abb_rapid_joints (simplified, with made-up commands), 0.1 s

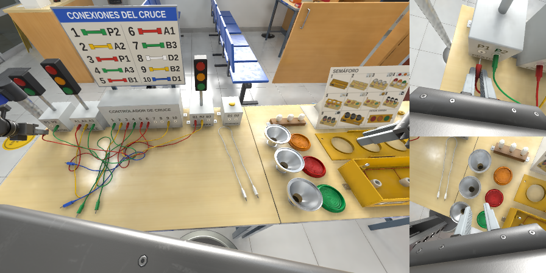R joints 143 71 -124 127 -69 18 -75, 441 -374 297, 30 30 -91, 71 -71 0, 26. L joints 80 79 -114 47 -27 25 -90, 464 844 62, 54 12 -83, 21 -98 0, 12. Torso joints 725. Base. Camera 125 12 615, 62 10 -78, 16 -99 0
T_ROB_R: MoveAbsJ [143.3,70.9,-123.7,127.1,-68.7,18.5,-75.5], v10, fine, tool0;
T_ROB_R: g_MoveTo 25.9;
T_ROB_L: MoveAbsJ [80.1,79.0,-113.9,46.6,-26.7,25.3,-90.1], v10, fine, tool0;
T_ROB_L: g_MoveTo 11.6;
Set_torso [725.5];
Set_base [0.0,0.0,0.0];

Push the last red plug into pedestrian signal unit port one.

T_ROB_R: MoveAbsJ [143.3,70.8,-123.7,127.1,-68.7,18.5,-75.5], v10, fine, tool0;
T_ROB_L: MoveAbsJ [79.8,78.2,-113.9,45.5,-26.5,25.8,-90.0], v50, fine, tool0;
T_ROB_L: g_MoveTo 0.0;
